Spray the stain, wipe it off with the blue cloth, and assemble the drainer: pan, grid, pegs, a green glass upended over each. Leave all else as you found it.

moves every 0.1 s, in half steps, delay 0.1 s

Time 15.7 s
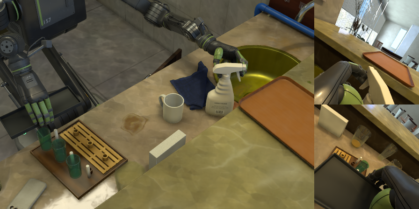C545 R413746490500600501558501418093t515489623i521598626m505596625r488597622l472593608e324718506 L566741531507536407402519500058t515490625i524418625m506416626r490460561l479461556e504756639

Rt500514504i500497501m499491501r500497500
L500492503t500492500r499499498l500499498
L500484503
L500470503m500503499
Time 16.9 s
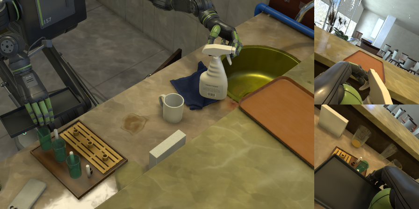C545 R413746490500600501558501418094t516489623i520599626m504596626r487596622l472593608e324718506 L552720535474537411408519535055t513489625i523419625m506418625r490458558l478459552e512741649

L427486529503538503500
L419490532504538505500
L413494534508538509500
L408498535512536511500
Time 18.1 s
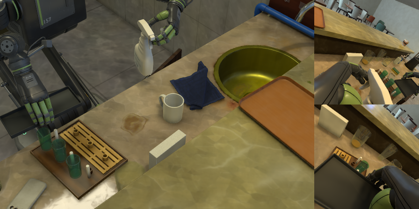C545 R413746490500600501558500418094t515489623i521598626m504596626r488596622l472593608e324718506 L492721559414540468461491592055t513488624i524419625m506418625r490458558l478459552e512741661

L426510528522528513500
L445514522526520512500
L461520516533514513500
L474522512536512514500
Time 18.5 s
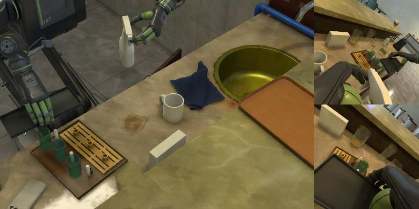C545 R413746490500600501558501418094t515489623i521598626m504596626r488596622l472593608e324718506 L479725564407535489478471593054t512488624i524419625m506418625r490458558l478459552e512741658

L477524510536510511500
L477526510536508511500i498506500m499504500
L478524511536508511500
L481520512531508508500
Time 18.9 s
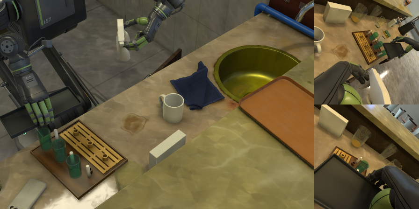C545 R413746490500600501558501418094t515489623i521598626m504596626r488596622l472593608e324718506 L474730567404528504488447584053t510486624i524419625m506418625r490458557l478459552e513740654

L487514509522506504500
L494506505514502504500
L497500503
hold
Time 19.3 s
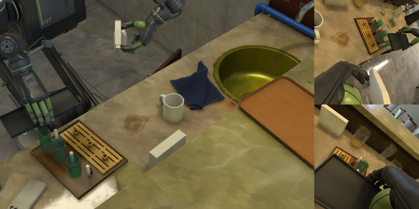C545 R413746490500600501558501419094t515489623i521598626m504596626r488596622l472593608e324718506 L472733568404525509491438578053t509486624i524419626m506418625r490458557l478459552e513740652

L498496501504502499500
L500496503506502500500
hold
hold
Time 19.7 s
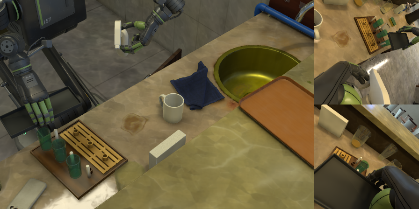C545 R413746490500600501558501418094t515489623i521598626m504596626r488596622l472593608e324718506 L472733568404525510492438578053t509486624i524419626m506418625r490458557l478459552e513740652

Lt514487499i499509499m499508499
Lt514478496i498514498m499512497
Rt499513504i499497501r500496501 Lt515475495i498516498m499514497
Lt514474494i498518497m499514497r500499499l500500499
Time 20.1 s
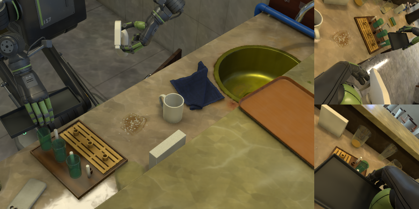C545 R413746490500600501558501418094t515489623i521598626m504596626r488596622l472593608e324718506 L472733568404525510492438578047t510482624i524420626m506421624r490458557l478459552e513740652

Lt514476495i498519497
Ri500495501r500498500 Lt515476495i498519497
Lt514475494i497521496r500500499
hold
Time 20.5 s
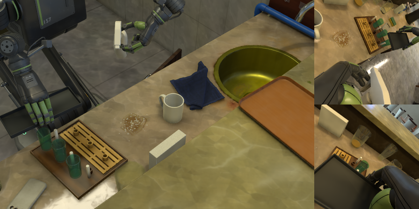C545 R413746490500600501558501418094t515488623i520598626m504596626r487596622l472593608e324718506 L472733568404525510492438578045t512482624i524420626m505424624r490457557l478459551e513740652

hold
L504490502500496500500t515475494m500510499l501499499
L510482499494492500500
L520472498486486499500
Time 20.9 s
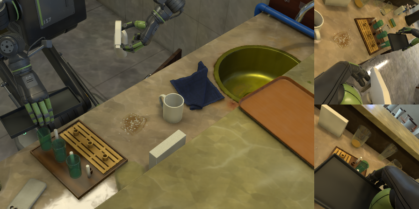C545 R413746490500600501558501418094t515488623i521598626m504596626r487596622l472593608e324718506 L473731567403525506490440579045t513482624i524420626m505425625r490457556l478458551e513740653

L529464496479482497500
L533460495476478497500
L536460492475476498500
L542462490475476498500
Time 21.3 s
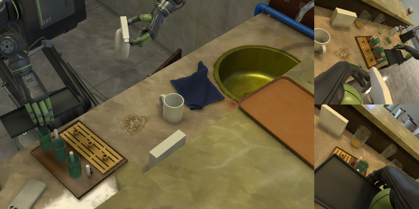C545 R413746490500600501558501419094t515488623i521598626m504596626r487596622l472593608e324718506 L480724565405526486475457587045t515482624i524420626m505425625r490457556l478458551e513740660

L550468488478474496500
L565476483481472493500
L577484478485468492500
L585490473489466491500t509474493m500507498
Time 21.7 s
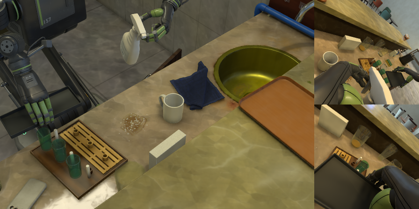C545 R413746490500600501558501418094t515488623i521598626m504596626r487596622l472593608e324718506 L495719560412527462455473585045t517483624i524420626m505426625r490457556l478458551e512740664

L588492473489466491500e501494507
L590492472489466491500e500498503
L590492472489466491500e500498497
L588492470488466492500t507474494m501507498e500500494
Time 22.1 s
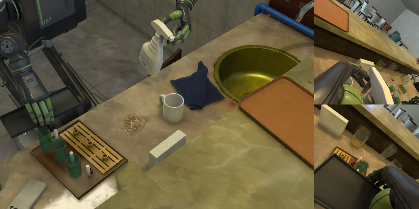C545 R413746490500600501558500419094t515488623i521598626m504596626r487596622l472593608e324718506 L515718552427529438433485573045t517483624i523420626m505426625r490457556l478458551e512739664

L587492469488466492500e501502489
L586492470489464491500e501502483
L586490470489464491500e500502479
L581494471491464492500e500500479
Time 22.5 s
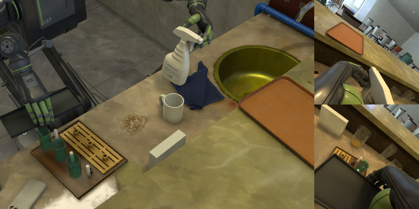C545 R413746490500600501558501418094t515488623i521598626m504596626r487596622l472593608e324718506 L536717545448527419416497554045t517483624i523420626m505426625r490457556l478458551e513740660

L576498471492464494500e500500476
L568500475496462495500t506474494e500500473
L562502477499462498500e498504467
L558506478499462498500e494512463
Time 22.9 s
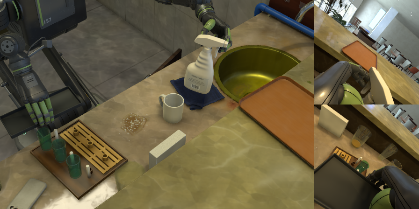C545 R413746490500600501558501418094t515488623i521598626m504596626r487596622l472593608e324718506 L552719538473525407404502529045t517483624i523420626m505426625r490457556l478458551e513740654

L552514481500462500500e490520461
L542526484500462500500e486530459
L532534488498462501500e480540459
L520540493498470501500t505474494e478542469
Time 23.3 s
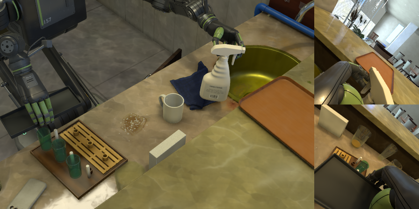C545 R413746490500600501558501418094t515488623i521598626m504596626r487596622l472593608e324718506 L564725535499525403400502501045t516483624i523421626m505426625r490457556l478458551e510746645

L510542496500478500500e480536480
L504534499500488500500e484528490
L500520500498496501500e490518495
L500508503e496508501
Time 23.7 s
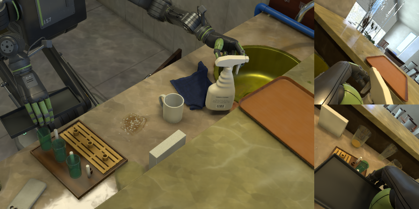C545 R413746490500600501558501418094t515488623i521598626m504596626r487596622l472593608e324718506 L566734534509525404400502491045t515483624i523421626m505426625r490457556l478458551e507752642

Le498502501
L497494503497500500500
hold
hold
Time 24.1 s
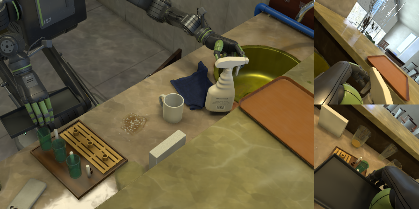C545 R413746490500600501558501418094t515488623i521598626m504596626r487596622l472593608e324718506 L566734534509524403400502491045t515483624i523421626m505426625r490457556l478458551e507753642

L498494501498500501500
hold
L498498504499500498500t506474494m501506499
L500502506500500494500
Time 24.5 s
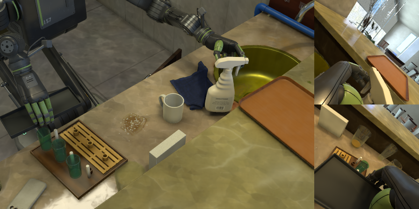C545 R413746490500600501558501418094t515488623i521598626m504596626r487596622l472593608e324718506 L566734534509524403400503491045t515483624i523421626m505426625r490457556l478458551e506753642

L500510506501500492500
L500518506501500492500t505475494i497520496
L498520504502500493500
L498514504e497506505
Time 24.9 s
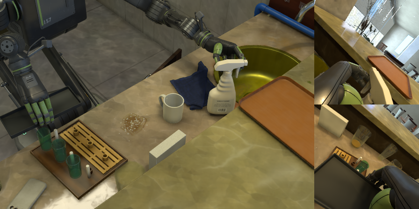C545 R413746490500600501558501418094t515488623i521598626m504596626r487596622l472593608e324718506 L566739534511525404401509491045t514483624i522421626m505426625r490457556l478458551e505756644

L497508503500500497500t503487499i499510499m501503500e500502503
Lt501500500i501500500m500501500
L500500503t500502500i501498500m500498500
Lt500502499i500496499m500498499
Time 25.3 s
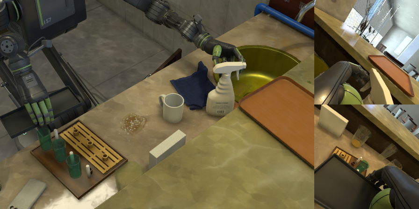C545 R413746490500600501558500418094t515488623i521598626m504596626r487596622l472593608e324718506 L566740534511525404401511491053t514488625i523419626m505421626r490457556l478458551e505756644

Lt501507499i500490499m500492499r500501502l500501501
L500500503t501521499i500480500m500479500r500503503l501502505
Lt502525499i500488501m501480501r500502506l500502504
Rt498513503i501497501m499492500r500497501 Lt501518499i500492500m501487500r500501504l501502504
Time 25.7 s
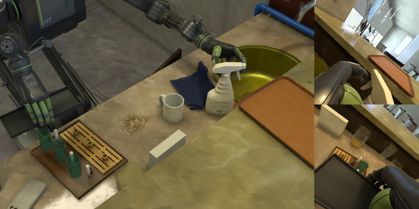C545 R413746490500600501558501418094t515488623i521598626m504596626r487596622l472593608e324718506 L566740534511525404401510491087t515505624i523401626m505405626r490460559l479460554e505756644

Lt500503500r500500503l500501504
Lt500496501r500500502l500501504
Ri501495501r501498500 Lr500500502l500500503
Lr500500502
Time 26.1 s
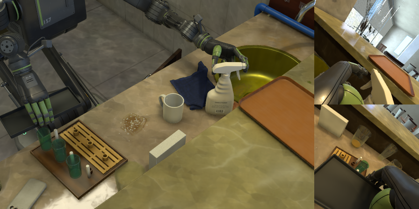C545 R413746490500600501558501418094t515488623i521599626m503596626r487596622l472593608e324718506 L566740534511525404401510491093t515508624i523400626m506400625r490460563l478461558e505756644

L498500501r500500502
L500500500t500499500r500500502
L500502500r500500502
L500502500
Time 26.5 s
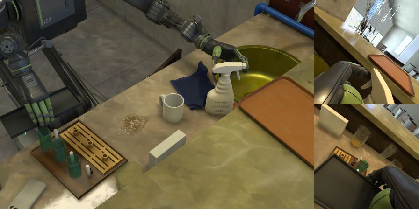C545 R413746490500600501558501418094t515488623i521598627m503596626r488596622l472593608e324718506 L566741534511525404401510491091t515507624i523400626m506400625r490460565l478461559e505756644

L498502501
L498502501
L500502500
Rt499514503i500497500m501492499r500498500 L500504500
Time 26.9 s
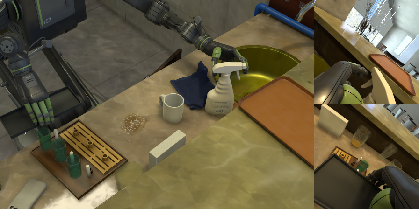C545 R413746490500600501558501418094t515488623i521598627m503596626r488596622l472593608e324718506 L566742534511525404401510491091t515506624i523400626m506400625r490460566l478461559e505757643

L500502500
L498502501
hold
hold
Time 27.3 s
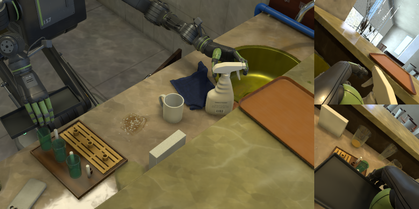C545 R413746490500600501558501418093t515489623i521598626m504596625r488597622l472593608e324718506 L566743534511525404401510491091t515506624i523400626m506400625r490460566l478461559e504757643

L501498502
hold
hold
hold
Rt500513503 L497498508
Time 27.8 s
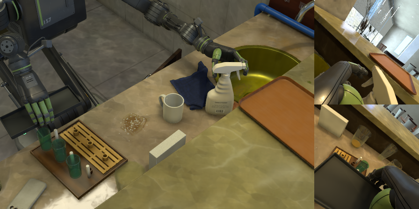C545 R413746490500600501558501418093t515489623i521598626m504596625r488597622l472593608e324718506 L566743533511525404401510491091t515506624i523400626m506400625r490460566l478461559e504757643

L495500515
L494500532
L493498546
L491498553504502499500
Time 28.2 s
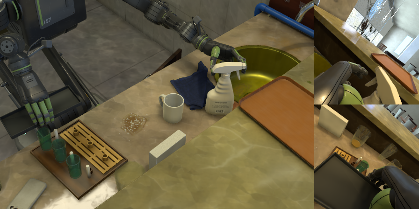C545 R413746490500600501558501419093t516489623i521598626m504596625r488597622l472593608e324718506 L565743540511525404401510491091t515506624i523400626m506400625r490460566l478461559e504759649

L490502552510504499500t500493500i500505500m500506500
L486506539519508497500t500487500i500511500m500512500e516468552
L484510522526510496500t500488500i500511500m500512500
L485512513530512495500t500495500i501510500m500506500
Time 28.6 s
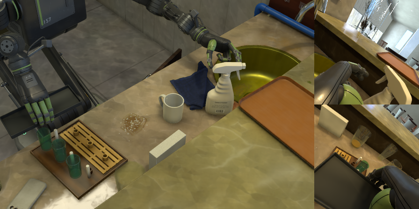C545 R413746490500600501558500418093t516489623i521598626m504596625r488597622l472593608e324718506 L562745548507537407401513497070t515495624i523410626m506411625r490460566l478461559e507753660

L484516509533514495500t500495500i501503500m500505500
L484516506534514494500i500503500
L484516506534514494500t500493500i499500500r500500499
L483514507534512494500t500499500i500502500r499500500
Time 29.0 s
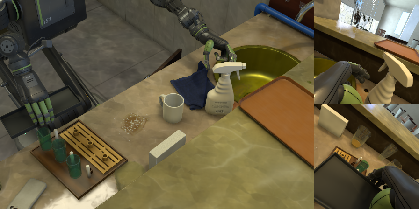C545 R413746490500600501558501418093t516489623i521598626m504596625r488597622l472593608e324718506 L559750549501559419402517511061t515490624i524415626m506415625r490460566l478461559e510745662

L483514507534512494500t500493500i500503500m500504500r500500499
L483516505533514495500t500502500i500501500m501500500r500500501
L484516503533514495500t500502500
L483516505534512494500m500498500
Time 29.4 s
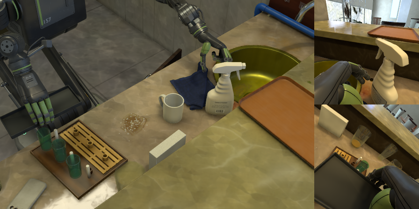C545 R413746490500600501558501418093t516489623i521598626m504596625r488597622l472593608e324718506 L555755551497578437404516525058t515489624i523416626m507416625r490460566l478461559e512740660

L483516505533512492500
L483516505532514494500e507478481
L483516505533512495500
L484516503533512495500
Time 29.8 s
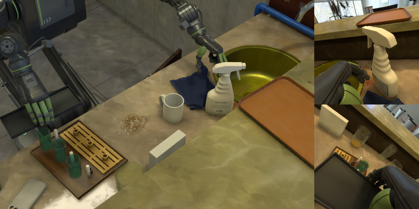C545 R413746490500600501558501418093t516489623i521598626m504596625r488597622l472593608e324718506 L551759553496591459408513537060t515491624i523416626m506415625r490460566l478461559e514736655

L483516502533514495500
L483518505534512494500
L481518503534512494500
L483522505530512495500
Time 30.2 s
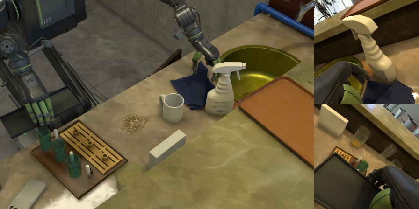C545 R413746490500600501558500418093t516489623i521598626m504596625r488597622l472593608e324718506 L548764554498599485413505548060t515491624i523416626m506415625r490460566l478461559e514733648

L483528507526510496500
L485536510517506495500
L487540509510504496500
L489536509
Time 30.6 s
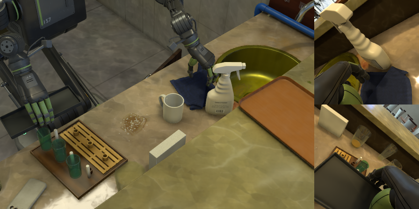C545 R413746490500600501558501419093t516489623i521598626m504596625r488597622l472593608e324718506 L544772556500600499415501553060t515491624i523416626m506415625r490460566l478461559e514734646

L494524508
L497512505
hold
hold
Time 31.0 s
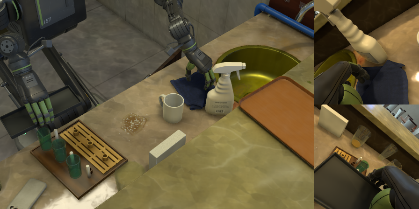C545 R413746490500600501558501418093t516489623i521598626m504596625r488597622l472593608e324718506 L543776557500600500416501554060t515491624i523416626m506415625r490460566l478461559e513736647

hold
L501502502
L501510502
L498520501
L498528501
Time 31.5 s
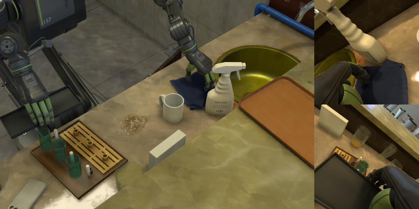C545 R413746490500600501558501418093t516489623i521598626m504596625r488597622l472593608e324718506 L544779556500600499416500554060t515491624i523416626m506415625r490460566l478461559e513737647

L500528503
L500524503
L500516503
L498510501
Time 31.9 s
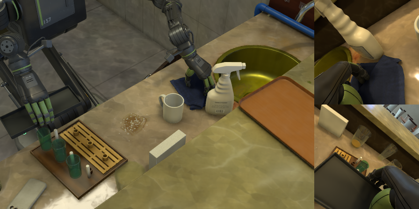C545 R413746490500600501558501418093t516489623i521598626m504596625r488597622l472593608e324718506 L544784556500600499416501554060t515491624i523416626m506415625r490460566l478461559e512740647

L500508503501500502500
L500508503
Li501499500
Ri499496501m500492500
Lt500495500i501505500m500505500
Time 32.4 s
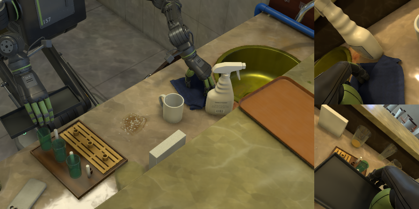C545 R413746490500600501558500418093t516489623i521598626m504596625r488597622l472593608e324718506 L544784556501600499416501554060t515491624i523417625m506416625r490460566l478461559e512740647

Li500505500
Lt500495500m500505500
Lt500496500i500505500m500505500
Lt500496500i500505500m500505500
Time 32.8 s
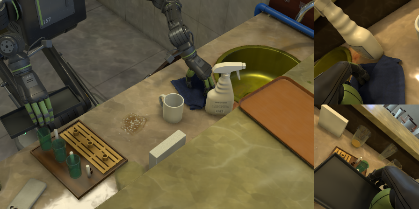C545 R413746490500600501558501418093t516489623i520598626m504596625r488597622l472593608e324718506 L544784556501600499416501554052t515486624i524419625m506420625r490460566l478461559e512740647

Lt500496500i500505500m500505500
Lt500496500i500505500m500505500
Lt500496500i500505500m500505500
Lt500496500i500505500m500505500
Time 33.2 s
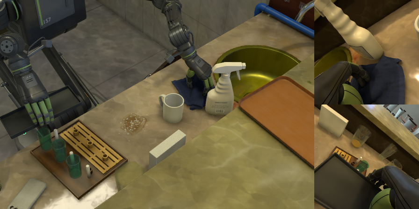C545 R413746490500600501558501418093t516489623i520598626m504596625r488597622l472593608e324718506 L544784556501600499416501554043t515482624i524422625m506426625r490460566l478461559e512740647

Lt500496500i500505500m500505500
Lt500496500i500505500m500505500
Lt500496500i500502500m500506500
Lt500495500i500499500m500506500
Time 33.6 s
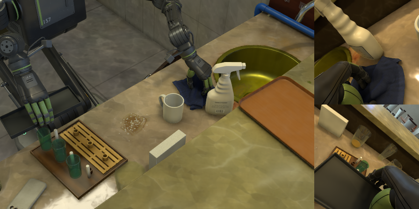C545 R413746490500600501558501418093t516489623i520598626m504596625r488597622l472593608e324718506 L544784556501600499416501554033t515477625i524427625m506432626r490460566l478461559e512740647

L497508505t500495500m500506500
Rt498513503i501497501m500492501 Lt500495500m500506500
Lt500495500m500506500
L498508504t500495500m500506500
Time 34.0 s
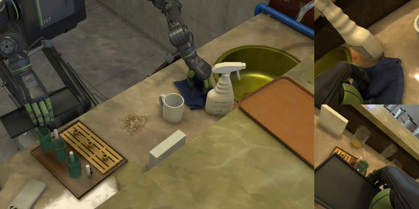C545 R413746490500600501558500418094t516489623i521598626m504596625r488597622l472593608e324718506 L544784556500600499416501554025t515472625i524426625m506438626r490460566l478461559e512740647

Lt500495499m500507499
Lt500495499m500507499
Lt500495500m500507499
Lt500497500m500502499
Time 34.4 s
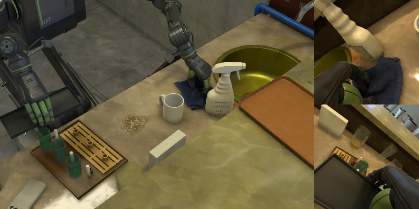C545 R413746490500600501558500418094t515489623i521598626m504596626r488597622l472593608e324718506 L544784556500600499416501554017t515467624i524427625m507443626r490460566l478461559e512740647

Lt500496500
Lt500495500
Lt500495500
L498506504t500494500
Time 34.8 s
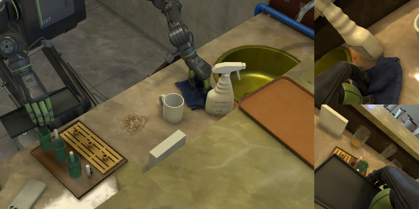C545 R413746490500600501558500418094t515489623i521598626m504596626r488597622l472593608e324718506 L544784556500600499416501554015t515465625i524427625m507442626r490460566l478461559e512740647

Lt500493499
Lt500492499
Lt501489497i500502500m499505498r500500499
L500508503t503474489i499510498m499513494r500500497l500500498
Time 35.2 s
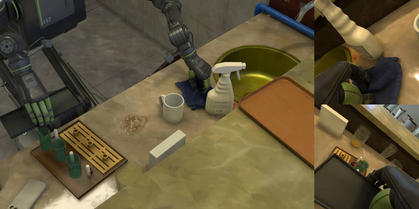C545 R413746490500600501558500418094t515488623i521598626m504596626r488597622l472593608e324718506 L544784556500600499416501554013t515461625i524427625m507441626r490460566l478461559e512740647

Lt505462479i498518496m498520489l501500497
Lt506459476i498519495m498522488r500500497
L498506504m497523488r500500497l501499497
Lr500500497
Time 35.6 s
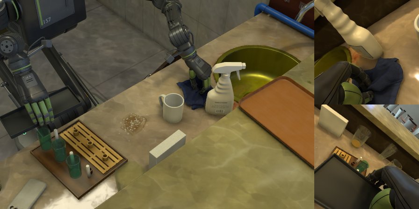C545 R413746490500600501558500418094t515488623i521598626m504596626r488597622l472593608e324718506 L544784556500600499416501554004t515457624i523436623m508441626r490460563l479461556e512740647

Lr500500497l500499498
Rt500513503i499496501r499497501 Lt506461476r500500497l500500498
Ll500500498
Lr500499497l500499498
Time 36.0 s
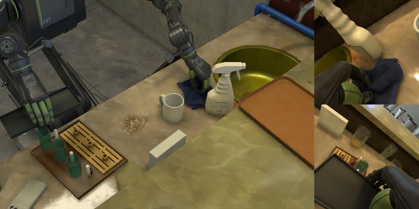C545 R413746490500600501558500418094t516488623i520598626m504596626r487596622l472593608e324718506 L544784556500600499416501554004t515457624i523436624m507441626r490460559l479460553e512740647

Rr500499500 Ll500499498
L500496503500500500500
L498490504i499512496r500499499l500499499
L490472506m497524487
